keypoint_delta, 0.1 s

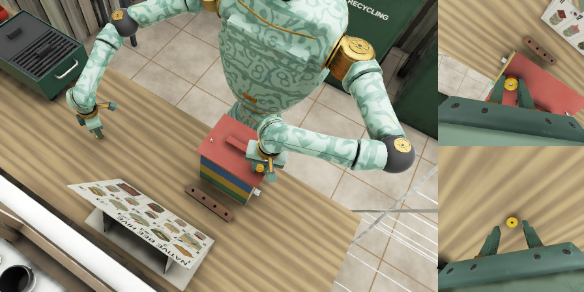R -394 1120 645, 0 100 0, 46 0 -89, 46. L 187 917 411, -1 100 0, -98 -1 22, 25. Base. Camera 1175, 6 88 47, 100 -7 0

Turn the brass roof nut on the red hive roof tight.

R500500500 L501500501516501515482501483 B500500500
